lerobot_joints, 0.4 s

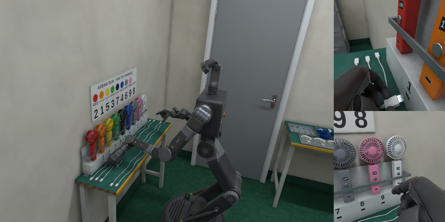R joints -14 11 0 129 -9 -45 65, 440 -246 156, 67 34 -66, 67 -66 34, 72, tips 15 -12 123, 15 106 124, 6 44 74, -10 40 66, -21 39 60. L joints 29 13 -22 68 -28 -74 125, 600 334 20, 59 4 -80, 2 -100 -3, 4, tips 18 -33 106, 18 -60 108, 6 -44 67, -10 -42 59, -21 -41 53. Torso joints 351. Base. Camera -197 1569 1023, 28 -88 -38, -94 -33 7
{"right_j1.pos": -13.7, "right_j2.pos": 10.8, "right_j3.pos": 0.1, "right_j4.pos": 128.8, "right_j5.pos": -9.0, "right_j6.pos": -45.5, "right_j7.pos": 64.7, "right_grip.pos": 75, "right_thumb_x.pos": 15.1, "right_thumb_y.pos": -12.3, "right_thumb_z.pos": 123.0, "right_index_x.pos": 15.4, "right_index_y.pos": 105.5, "right_index_z.pos": 123.8, "right_middle_x.pos": 6.0, "right_middle_y.pos": 43.7, "right_middle_z.pos": 74.1, "right_ring_x.pos": -9.7, "right_ring_y.pos": 40.2, "right_ring_z.pos": 66.3, "right_little_x.pos": -21.1, "right_little_y.pos": 38.8, "right_little_z.pos": 59.9, "left_j1.pos": 28.5, "left_j2.pos": 13.2, "left_j3.pos": -21.6, "left_j4.pos": 68.4, "left_j5.pos": -28.0, "left_j6.pos": -74.0, "left_j7.pos": 124.7, "left_grip.pos": 5, "left_thumb_x.pos": 17.6, "left_thumb_y.pos": -32.9, "left_thumb_z.pos": 105.9, "left_index_x.pos": 18.5, "left_index_y.pos": -60.1, "left_index_z.pos": 108.0, "left_middle_x.pos": 6.4, "left_middle_y.pos": -44.4, "left_middle_z.pos": 66.6, "left_ring_x.pos": -9.9, "left_ring_y.pos": -42.2, "left_ring_z.pos": 58.9, "left_little_x.pos": -21.4, "left_little_y.pos": -40.9, "left_little_z.pos": 53.4, "t1.pos": 351.0, "forward.pos": 0.0, "left.pos": 0.0, "turn_left.pos": 0.0}

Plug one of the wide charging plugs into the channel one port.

{"right_j1.pos": -13.7, "right_j2.pos": 10.8, "right_j3.pos": 0.1, "right_j4.pos": 128.8, "right_j5.pos": -9.0, "right_j6.pos": -45.5, "right_j7.pos": 64.7, "right_grip.pos": 75, "right_thumb_x.pos": 14.9, "right_thumb_y.pos": -12.0, "right_thumb_z.pos": 123.1, "right_index_x.pos": 15.6, "right_index_y.pos": 105.6, "right_index_z.pos": 124.2, "right_middle_x.pos": 6.1, "right_middle_y.pos": 43.7, "right_middle_z.pos": 74.0, "right_ring_x.pos": -9.8, "right_ring_y.pos": 40.2, "right_ring_z.pos": 66.2, "right_little_x.pos": -20.9, "right_little_y.pos": 38.9, "right_little_z.pos": 60.0, "left_j1.pos": 29.2, "left_j2.pos": 13.5, "left_j3.pos": -21.7, "left_j4.pos": 67.2, "left_j5.pos": -27.2, "left_j6.pos": -72.2, "left_j7.pos": 123.7, "left_grip.pos": 1, "left_thumb_x.pos": 17.6, "left_thumb_y.pos": -34.6, "left_thumb_z.pos": 104.8, "left_index_x.pos": 19.1, "left_index_y.pos": -57.0, "left_index_z.pos": 106.4, "left_middle_x.pos": 6.4, "left_middle_y.pos": -43.9, "left_middle_z.pos": 67.4, "left_ring_x.pos": -9.9, "left_ring_y.pos": -41.8, "left_ring_z.pos": 59.2, "left_little_x.pos": -21.3, "left_little_y.pos": -39.9, "left_little_z.pos": 54.3, "t1.pos": 351.0, "forward.pos": 0.1, "left.pos": 0.1, "turn_left.pos": 0.0}
